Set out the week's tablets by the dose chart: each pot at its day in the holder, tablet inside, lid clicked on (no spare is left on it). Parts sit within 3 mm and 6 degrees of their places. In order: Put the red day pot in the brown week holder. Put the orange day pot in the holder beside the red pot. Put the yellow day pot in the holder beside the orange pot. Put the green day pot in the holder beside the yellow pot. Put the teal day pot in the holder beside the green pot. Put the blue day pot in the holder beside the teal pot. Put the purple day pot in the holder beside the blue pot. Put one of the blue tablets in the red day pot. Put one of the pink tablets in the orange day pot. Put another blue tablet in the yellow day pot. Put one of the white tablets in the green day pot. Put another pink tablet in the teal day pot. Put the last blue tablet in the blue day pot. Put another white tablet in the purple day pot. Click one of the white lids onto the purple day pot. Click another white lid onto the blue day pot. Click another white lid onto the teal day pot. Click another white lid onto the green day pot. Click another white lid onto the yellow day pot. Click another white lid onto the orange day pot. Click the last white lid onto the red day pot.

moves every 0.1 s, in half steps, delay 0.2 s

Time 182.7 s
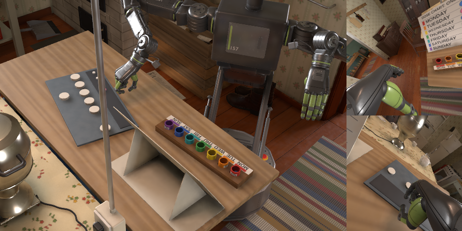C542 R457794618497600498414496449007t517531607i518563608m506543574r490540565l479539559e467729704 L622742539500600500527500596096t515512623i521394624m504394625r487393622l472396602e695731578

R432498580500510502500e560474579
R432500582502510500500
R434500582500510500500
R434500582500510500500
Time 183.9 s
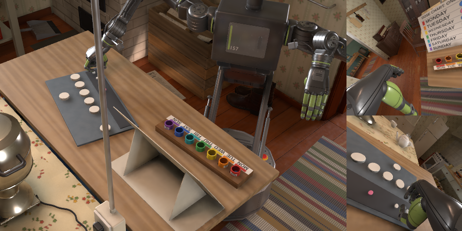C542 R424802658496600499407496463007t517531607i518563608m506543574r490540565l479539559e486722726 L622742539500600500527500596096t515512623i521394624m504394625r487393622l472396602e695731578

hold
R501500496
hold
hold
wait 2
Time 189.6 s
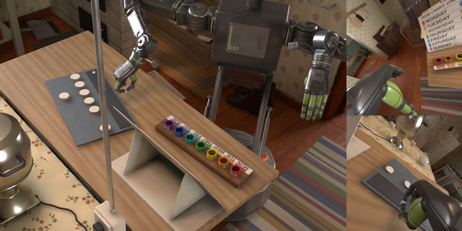C542 R465795611496600498415496447002t518534607i519556608m506545566r490542559l478541553e462734692 L622742539500600500527500596096t515512623i521394624m504394625r487393622l472396602e695731578

R585498426500492500500
R585498426500490500500
R586498427500490500500e504518386
R586498429500492500500e514516386
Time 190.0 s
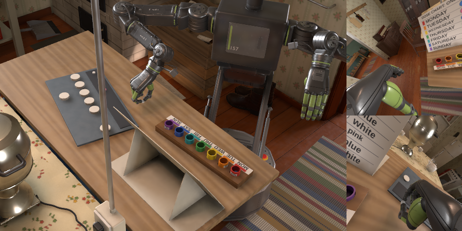C542 R483795595497600498419496441002t518534607i519556608m506545566r490542559l478541553e458742666 L622742539500600500527500596096t515512623i521394624m504394625r487393622l472396602e695731578

R578498437500494500500e521518402
R564500450500494500500e521514427
R546498464
R531500477
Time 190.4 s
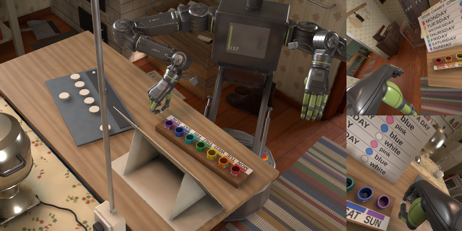C542 R501794581497600498423496437002t518534607i519556608m506545566r490542559l478541553e462745641 L622742539500600500527500596096t515512623i521394624m504394625r487393622l472396602e695731578

R516500485
hold
hold
hold
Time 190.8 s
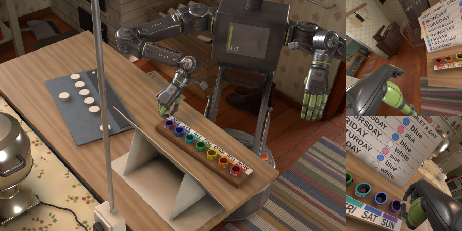C542 R506794577497600497423496436002t518534607i519556608m506545566r490542559l478541553e464746636 L622742539500600500527500596096t515512623i521394624m504394625r487393622l472396602e695731578

hold
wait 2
R500520498
R499538498
R499540498
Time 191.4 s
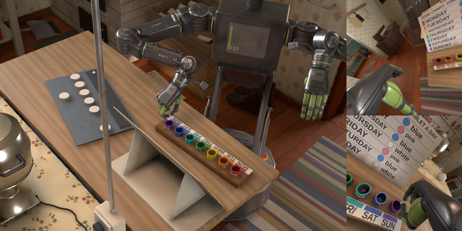C542 R506795577497600497423496436002t518534607i519556608m506545566r490542559l478541553e464747636 L622742539500600500527500596096t515512623i521394624m504394625r487393622l472396602e695731578

R500532498
R500520498
R502510499
R502504499
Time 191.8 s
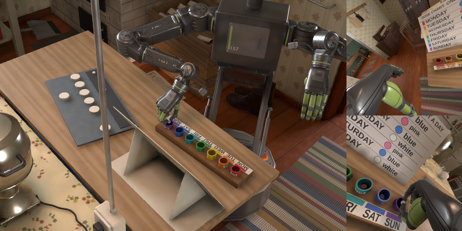C542 R505802577497600497423496436002t518534607i519556608m506545566r490542559l478541553e465750637 L622742539500600500527500596096t515512623i521394624m504394625r487393622l472396602e695731578

hold
hold
Rt500502499i500498499
Rt500501500i500499500
Rt500498500i500502500
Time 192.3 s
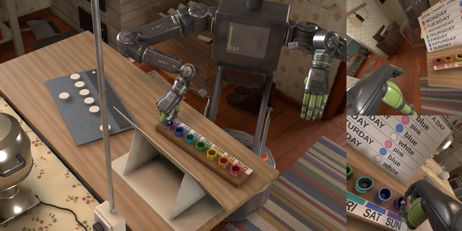C542 R506803577497600497423496436002t518534607i519556608m506545566r490542559l478541553e465750637 L622742539500600500527500596096t515512623i521394624m504394625r487393622l472396602e695731578

Rt500495500i500505500
Rt500496500i499506500m500500501r500500501l500500501
Rt500499500m500499504r500498503l501498503
Rt500501500m500500505r500499505l500499503
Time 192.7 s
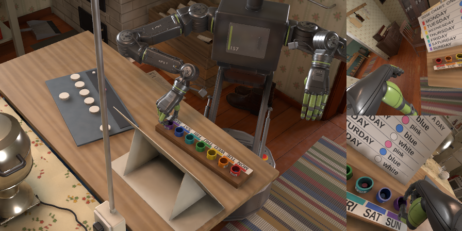C542 R506803577497600497423496436008t518530607i519561608m506545566r490542559l478541553e465750637 L622742539500600500527500596096t515512623i521394624m504394625r487393622l472396602e695731578

Rm500500505r500499505
Rm500499504r500501503l500500502
Rm500499503r500500502
Rm500500502
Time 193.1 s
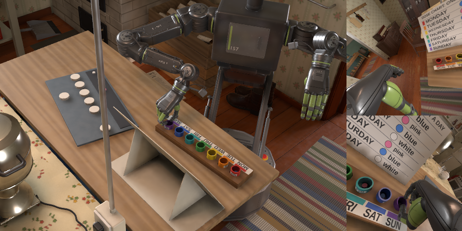C542 R506803577497600497423496436008t518531607i518563608m506544572r490540564l478540557e465750637 L622742539500600500527500596096t515512623i521394624m504394625r487393622l472396602e695731578

Rr500500501l500500501
Rr500500501
R501496496t499489501i498511499
R501488496t497483506i497522509l501500501
R500476498t498479514i496530517
R500466498t499477516i499520515l501499501
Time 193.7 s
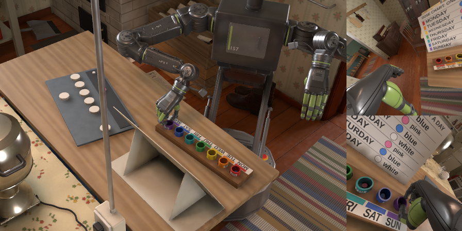C542 R505802577497600497423496436016t517525608i517569608m506544574r490540566l478540558e464750637 L622742539500600500527500596096t515512623i521394624m504394625r487393622l472396602e695731578

R512464486502498500500t502483510i501508506
R530474464t501492503i501502501e513486464
R547486444500498500500t499497500e527494443
R561492431500498500500t499499500e540502430
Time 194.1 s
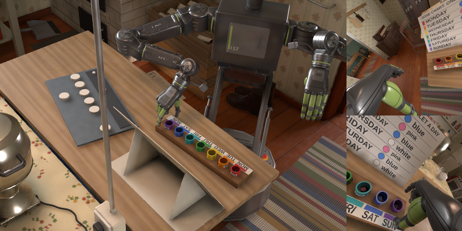C542 R507795575497600498424496435055t517499624i515594625m506544574r490540566l479539560e466747632 L622742539500600499527501596096t515512623i521394624m504394625r487393622l472396602e695731578

R567494424500496500500t499499500e550502426
R567494422e555502429
R567494422500496500500e558498434
R569494423e561496439
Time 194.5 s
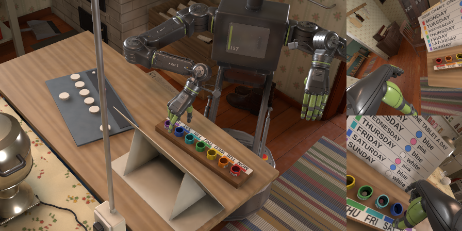C542 R520793560497600498425497434057t515498624i515596625m506544574r490540566l479539560e478747615 L622742539500600500527500596096t515512623i521394624m504394625r487393622l472396602e695731578

R569496423500496502500e564496444
R567494422498496501500e564492450
R567496422498496500500
R567496422498496500500
